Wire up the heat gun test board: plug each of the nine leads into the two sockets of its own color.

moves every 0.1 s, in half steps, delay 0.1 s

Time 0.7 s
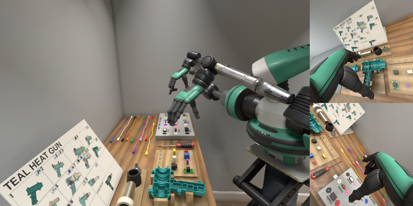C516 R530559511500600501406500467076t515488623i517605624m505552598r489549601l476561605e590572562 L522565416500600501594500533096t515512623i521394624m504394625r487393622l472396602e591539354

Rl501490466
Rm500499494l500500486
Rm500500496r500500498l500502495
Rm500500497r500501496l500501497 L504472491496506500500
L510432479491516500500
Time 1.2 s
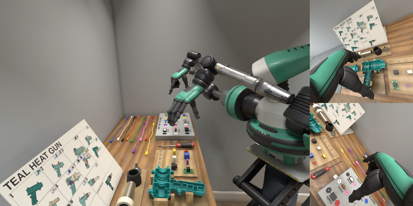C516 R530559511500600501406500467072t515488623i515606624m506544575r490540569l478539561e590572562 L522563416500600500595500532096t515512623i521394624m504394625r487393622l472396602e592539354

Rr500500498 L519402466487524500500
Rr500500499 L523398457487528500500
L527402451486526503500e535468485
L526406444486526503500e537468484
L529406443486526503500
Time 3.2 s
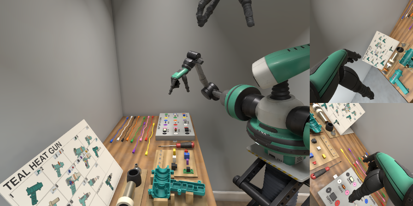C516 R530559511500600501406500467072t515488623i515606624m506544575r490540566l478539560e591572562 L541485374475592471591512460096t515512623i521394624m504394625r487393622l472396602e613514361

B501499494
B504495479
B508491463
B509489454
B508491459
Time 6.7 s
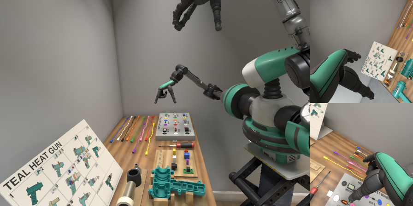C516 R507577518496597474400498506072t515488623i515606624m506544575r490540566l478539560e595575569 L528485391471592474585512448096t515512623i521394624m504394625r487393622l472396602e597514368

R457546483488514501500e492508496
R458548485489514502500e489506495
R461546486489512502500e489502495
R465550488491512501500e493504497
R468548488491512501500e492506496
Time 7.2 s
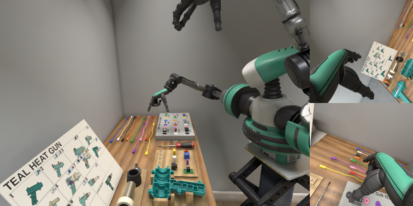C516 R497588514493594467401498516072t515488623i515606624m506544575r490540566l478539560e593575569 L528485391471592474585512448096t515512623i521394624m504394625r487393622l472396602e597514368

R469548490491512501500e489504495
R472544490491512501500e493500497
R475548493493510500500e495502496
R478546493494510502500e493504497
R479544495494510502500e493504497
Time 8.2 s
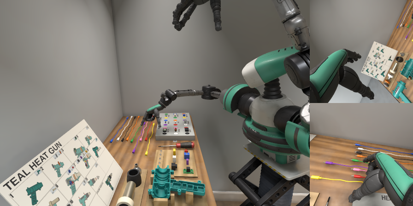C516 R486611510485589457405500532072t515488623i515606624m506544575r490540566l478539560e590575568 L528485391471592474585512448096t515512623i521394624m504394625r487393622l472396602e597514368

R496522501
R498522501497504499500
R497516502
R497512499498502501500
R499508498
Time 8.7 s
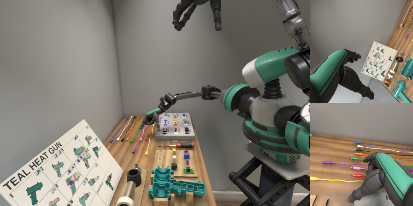C516 R485616510484588455406500535072t515488623i515606624m506544575r490540566l478539560e590576568 L528485391471592474585512448096t515512623i521394624m504394625r487393622l472396602e597514368

R500504500
hold
hold
hold
R489522502t500505501i500496501
R482542505t500510502i500490502e489520495
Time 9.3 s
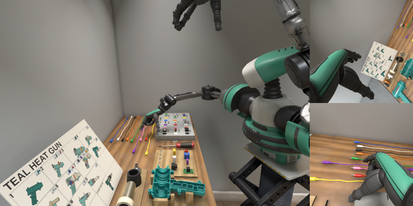C516 R484617510483588455406500535072t515488623i515605624m506544575r490540566l478539560e589577567 L528485391471592474585512448096t515512623i521394624m504394625r487393622l472396602e597514368

R486538505497500499500t500512501i500489501e489512495
R492512503t500511499i500487496
Rt500510494i500489491
Rt500511487i500488484
Rt501511484i501489486
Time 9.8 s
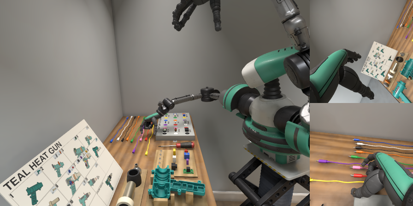C516 R482623511483587454406500535043t515507621i515584619m506544575r490540566l478539560e588579567 L528485391471592474585512448096t515512623i521394624m504394625r487393622l472396602e597514368

Rt501510488i501490492
Rt501512494i501490498
Rt501510498i501495500
Rt501509499i501495500
Rt500500499i501496499m500500499r500500499l501500499
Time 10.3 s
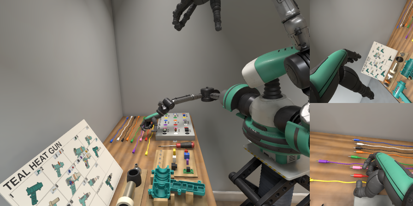C516 R482622511483587454406500535018t517524607i517570608m506544575r490540566l478539560e588579567 L528485391471592474585512448096t515512623i521394624m504394625r487393622l472396602e597514368

Rt500506497i502489495m500500497r500500497l501500497
Rt500496500i500498500m501500500r499500500l501500500
Rt500502501m500500501r500500501l500500501
R503502493502508499500t500506499i500496499m500500501r500500501l500500501
R504504485502520499500t500499501i500502501
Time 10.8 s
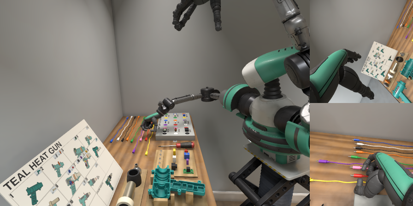C516 R482623511483588455406500535013t517527606i518565607m506544574r490540566l479539559e588579567 L528485391471592474585512448096t515512623i521394624m504394625r487393622l472396602e597514368

R506504477500528500500t500499500
R505502475500530500500t500498501i499504502m500500501
R505502482500522500500
hold
hold
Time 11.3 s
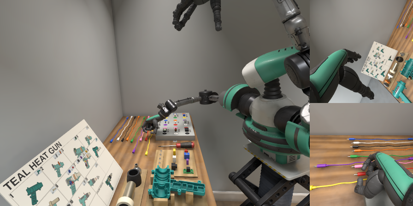C516 R483623506475588459415500553012t517528606i517566608m506543574r490540566l479539559e585584565 L528485391471592474585512448096t515512623i521394624m504394625r487393622l472396602e597514368

R500500500500500500500
hold
hold
R490516507
R477538516500502500500
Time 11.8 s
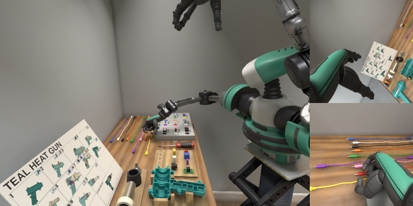C516 R483623506474588459416500554012t517528607i517566608m506543574r490540566l479539559e584584565 L528485391471592474585512448096t515512623i521394624m504394625r487393622l472396602e597514368

R470554520
R473554521500502500500
R483546514
R493536505
R500522500
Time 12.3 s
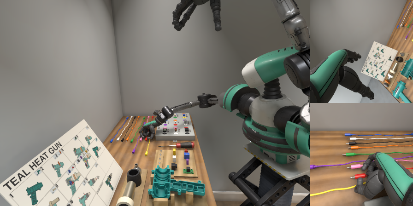C516 R476636510474588459416501555012t517528607i517566608m506543574r490540566l479539559e582590563 L528485391471592474585512448096t515512623i521394624m504394625r487393622l472396602e597514368

Rr500500501
R500516500
hold
hold
R500510500t499505500i500496500
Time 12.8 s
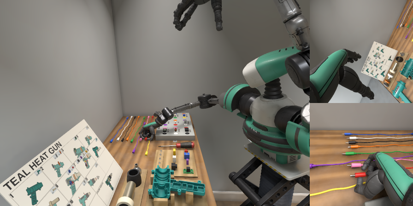C516 R477636510473588460416499555012t518528606i518566607m506544575r490540566l479539559e583590562 L528485391471592474585512448096t515512623i521394624m504394625r487393622l472396602e597514368

R500504500
Rt500504500i501495500
Rt500503500i501495500
Ri501495500
Ri500495500
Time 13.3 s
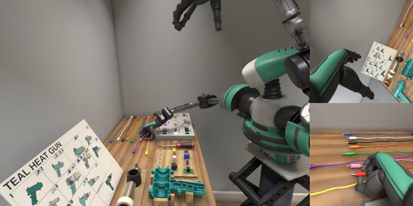C516 R476636510474588460416500555005t518532606i518561608m506544575r490540566l479539559e582590563 L528485391471592474585512448096t515512623i521394624m504394625r487393622l472396602e597514368

Rt500503500i500497500
R502498499t500501499i500497499m500500499r500500499
R502490499t500504497i501495497m500500497r500500497l500500498
R500480500t500507496i501492496
R500468500t500505498i501495498m500500497r500500497l501500497
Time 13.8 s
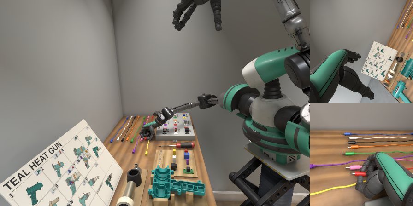C516 R477635510474588460416500555003t518533606i518558607m506544573r490540565l479539559e582590563 L528485391471592474585512448096t515512623i521394624m504394625r487393622l472396602e597514368

R502456499t500502500i500498500m500500497r500500497
R502450499m500500497r500500497l501501498
R502462499m500500497r500500497l500500498
R500482500t500503499i501497499m500500497r500501498l500501498
hold
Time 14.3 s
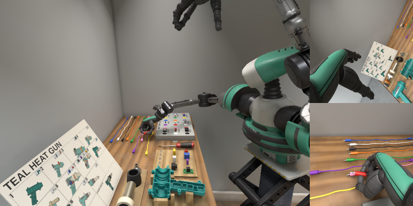C516 R477625510474588460416500555002t518534606i518558608m506544568r490540560l479540555e582587563 L528485391471592474585512448096t515512623i521394624m504394625r487393622l472396602e597514368

hold
R502494496502500499500r499501499
R512466472511498495500
R523436448523496491500e458512473
R532422447533494487500t500504498i500496498m500501500e449510467
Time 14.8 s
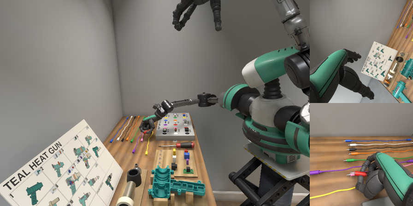C516 R477623508475589462416500555002t518534607i519557608m506544566r490541559l479541554e581588562 L528485391471592474585512448096t515512623i521394624m504394625r487393622l472396602e597514368

R538426460536492485500t500505498m500501499r500501499l500500499e449502467
R545436481536492485500i500495498m500501498r500501498l500501498
R548444499536494485500t501506497
R550454517536494485500t501507497i501494497m500500498r500501498
R554462529537494487500l500500499
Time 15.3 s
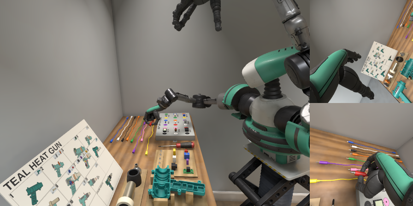C516 R489604502488599492413493548002t518534606i518557608m507545564r490542557l478541552e569587555 L528485391471592474585512448096t515512623i521394624m504394625r487393622l472396602e597514368

R557470541537496487500i501493497
R557476548535496488500t500507497
R557484555536496490500
R557492563538496488500
R558500567538498488500
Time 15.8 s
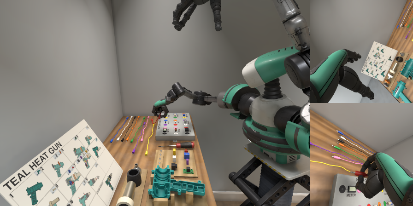C516 R502598513496598520410488542001t518534606i518557608m507545563r490543556l478541551e573583559 L528485391471592474585512448096t515512623i521394624m504394625r487393622l472396602e597514368

R557508570536498490500
R556514571538498491500t501506497i501494497
R553520570538498491500i501495497m500501499
R551526567538498491500t501503498i501497498
R548536564538500491500t500503498m500500501r500500501l501500501
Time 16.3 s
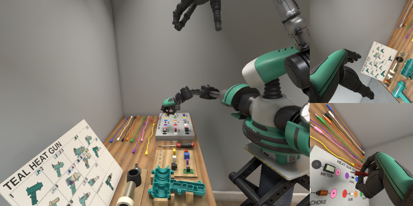C516 R516600532503586551408482535002t518534606i518557608m507545563r490543556l478541551e588574567 L528485391471592474585512448096t515512623i521394624m504394625r487393622l472396602e597514368

R544544557537500494500m500499502
R539550551537500494500m500499503r500499502l501500502
R530554537534500496500
R521552524529502497500
R512534511518500498500
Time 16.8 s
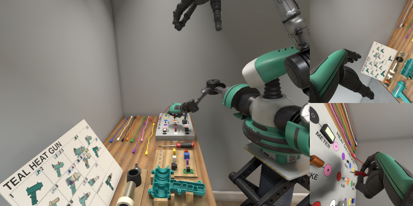C516 R528612548507563578407476527002t518534606i519557608m506544566r490542558l479541553e598567570 L528485391471592474585512448096t515512623i521394624m504394625r487393622l472396602e597514368

hold
hold
hold
R500500500500502500500
R498502501
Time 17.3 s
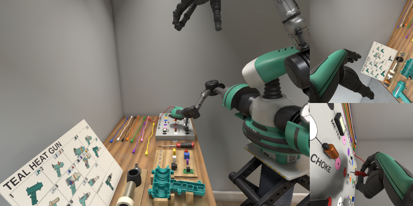C516 R529615549507558581407476526002t518534606i519557608m506544566r490542558l479541553e597568570 L528485391471592474585512448096t515512623i521394624m504394625r487393622l472396602e597514368

R498510508
R499518513
R500518510
R499516503
R500510500
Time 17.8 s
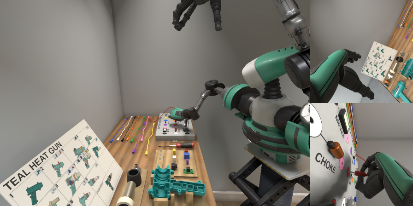C516 R528618551508558581407476527002t518534606i519557608m506544566r490542558l479541553e597568570 L528485391471592474585512448096t515512623i521394624m504394625r487393622l472396602e597514368

R500508500
R499504496494500502500
R499502491488500503500
R498498489486500505500
R496500491486500505500
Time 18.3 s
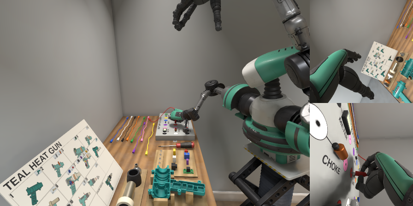C516 R528620549507562578407476528002t517534606i519557608m506544566r490542558l479541553e598567570 L528485391471592474585512448096t515512623i521394624m504394625r487393622l472396602e597514368

hold
Rt501505498i500495498
Rm500500499r500501499l500500499
Rt502506497i501494497m500500498r500501498l500500498
Rt502507497i501493497m500501498
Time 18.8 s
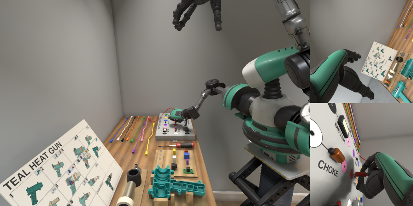C516 R528620549506566575407476529002t516534607i518557608m507544565r490542558l478541553e598567570 L528485391471592474585512448096t515512623i521394624m504394625r487393622l472396602e597514368

Rt502508496
Rt503509495i502493496
R499500496t504517490i503486491m500499501r500500501l500500501
R498500494t505526482i505478483
R498506494t506529479i505476481
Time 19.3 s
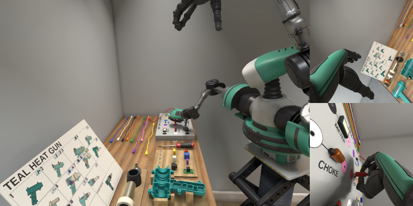C516 R528620548506566575407476529001t516534607i519555607m507545564r490543557l478541551e598567570 L528485391471592474585512448096t515512623i521394624m504394625r487393622l472396602e597514368

R498512494m500501499r500500499l500500499
R500518493
R503520493t508528478i506476481
R503522493499498498500i506475481m500500499r499501499
R502524496
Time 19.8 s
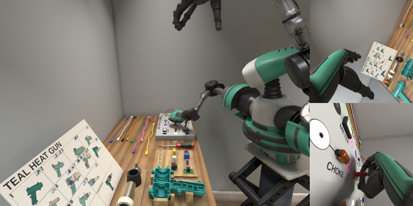C516 R528622548506566575408475529000t513536606i519555607m507545563r490543556l478541551e597569570 L528485391471592474585512448096t515512623i521394624m504394625r487393622l472396602e597514368

R502520496
hold
hold
R502518496
R501520494
R501522497
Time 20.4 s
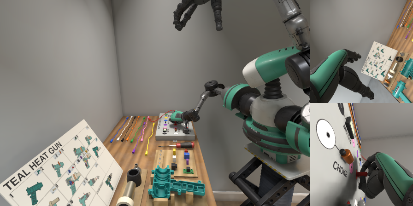C516 R528623548505566575408474529000t511537606i519556608m507546562r489543556l478541551e596569569 L528485391471592474585512448096t515512623i521394624m504394625r487393622l472396602e597514368

R502522499t510528479i506474479
hold
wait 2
R502520499
hold
hold
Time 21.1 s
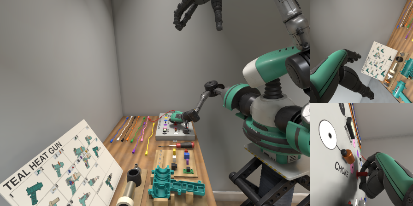C516 R528624547505566575408474529000t510538606i519556608m506546562r489543556l478541551e596569569 L528485391471592474585512448096t515512623i521394624m504394625r487393622l472396602e597514368

R502514499t511525482i506476481m500499501r500499501
R500508500t509513492i503488491m500498506r500498504l501498502
R500504500t507497500i500504498m500496507r500498507l501499504
R502500499t506491501i499510500m500498511r500498508l501499505
R499494496t507490500i499511500m500500510r500499507
R497484495i499508501m499501507r501499505
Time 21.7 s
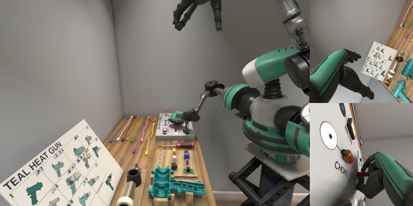C516 R528623547506566575407476528006t516531606i518563607m507542570r490540563l478540556e596569569 L528485391471592474585512448096t515512623i521394624m504394625r487393622l472396602e597514368

R496460491t501498500i500502500m499501504r500500504l500500502
R497434485i500499500m500501501r500500501
R498410487t499501500m500500499r500500499l500500502
R499402491
R499432496
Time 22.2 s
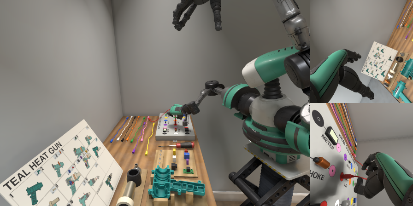C516 R527608544506566575407476528013t518527606i518567608m506544575r490540567l478540558e597568570 L528485391471592474585512448096t515512623i521394624m504394625r487393622l472396602e597514368

hold
Rl501499501
R501502502
hold
hold
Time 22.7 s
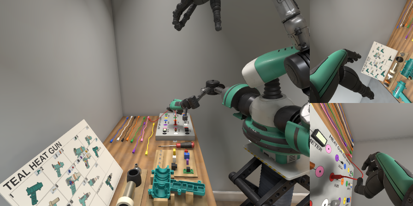C516 R527602544506566575407476529012t517528606i518566607m506543574r490540566l479539560e597567570 L528485391471592474585512448096t515512623i521394624m504394625r487393622l472396602e597514368

Li499500500m500507500r500502500
Li497500500m500533494r500520501l501508504
Li495500500m501555473r501552487l503537506
Lm502549457r502561457l507561486
Li497500500m502526462r502540448l506552460
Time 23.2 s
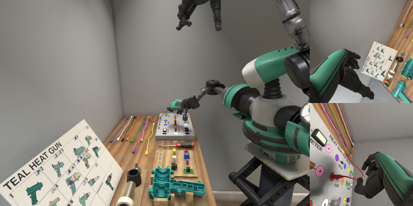C516 R527603544506566575407476529012t517528606i518566607m506543574r490540566l479539560e597567570 L528485391471592474585512448075t515512623i517396624m505449599r488448605l475437607e597514368

Lm501508479r502512463l504525456
Lm500503492r501501488l500503475
Lm500500495r500500498l500500492
R499492496498498501500 Lr500500498l501500498
R495464486496490501500 Lr500500496l500500496
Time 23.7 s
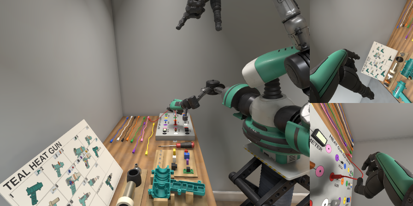C516 R527603544506566575407476528012t517528606i518566607m506543574r490540566l479539560e597567570 L528485391471592474585512448072t515512623i515395624m506457576r490460569l479462563e597514368

R495460486494490499500 Lr500500498l500499497
R497478492497494499500 Lr500500499l500500498
Ll500500499
R500500500
hold
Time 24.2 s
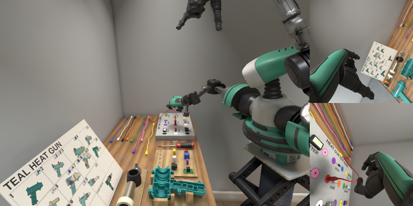C516 R526597542502568573406476524012t517528606i518566607m506543574r490540566l479539560e599566570 L528485391471592474585512448072t515512623i515395624m506456575r490460567l478461560e597514368

hold
R499500498499500498500
R492498498498498497500
R482498495495498493500
R472496490493496490500
R463492484490492485500
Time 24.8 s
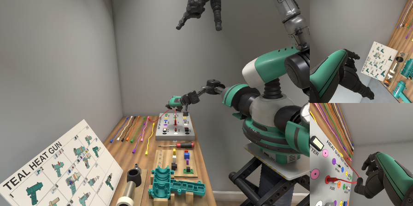C516 R524597541503569572405479524012t517528606i518566607m506543574r490540566l479539560e597567569 L528485391471592474585512448072t515512623i515395624m506456575r490460567l478461559e597514368

R453486477486488483500
R444482468485484481500e444530482
R436472456484478480500e434518475
R432458443484470477500e427504468
R430448429483462475500e416502456
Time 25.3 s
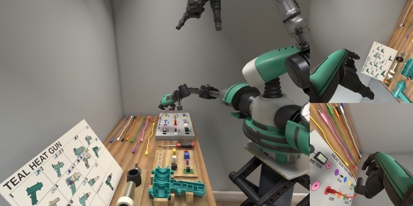C516 R510592532507577564401499511012t517528606i518566607m506543574r490540566l479539560e580574563 L528485391471592474585512448072t515512623i515395624m506456575r490460566l478461559e597514368

R429430418483456478500e416490448
R433414410483454482500e418474440
R441396403484452487500e422456432
R452384397483454490500e430440427
R462372395481456494500e444424425
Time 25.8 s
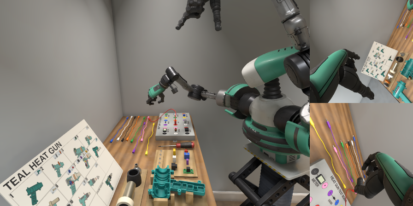C516 R494575512500584555404515476012t517528606i518566607m506543574r490540566l479539560e562570551 L528485391471592474585512448072t515512623i515395624m506456575r490460566l478461559e597514368

R477360395479460497500e461410425 Le499500498
R493354398478464500500e479400427
R509350404479468502500e492396425
R524348411482470505500e506400428
R539350415484472509500e520402430
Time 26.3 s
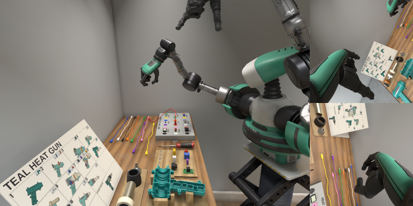C516 R489540485487592538419512443012t517528606i518566607m506543574r490540566l479539560e553546531 L527485391471592474585512448072t515512623i515395624m506456575r490460566l478461559e597514368

R551358422485474510500e531408435
R558368429485478510500e539416440
R560378439488480511500e545424445
R563394447491482511500e548436453
R560410457491484511500e545448460
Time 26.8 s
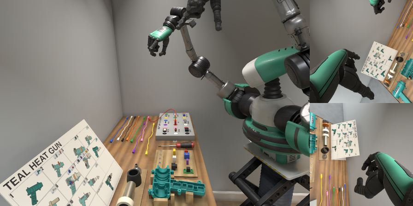C516 R502501463472594521434497425012t517528606i518566607m506543574r490540566l479539560e564520511 L528485391471592474585512448072t515512623i515395624m506456575r490460566l478461559e597514368

R553426464492488510500e542460466
R544442472494492509500e535468473
R534458482496494508500
R522474490498496504500
hold
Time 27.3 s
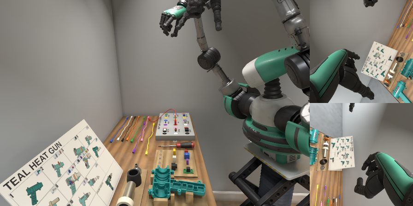C516 R513486455463592513442488419012t517528606i518566607m506543574r490540566l479539560e572513505 L528485391471592474585512448072t515512623i515395624m506456575r490460566l478461559e597514368

hold
hold
hold
hold
Le511494498
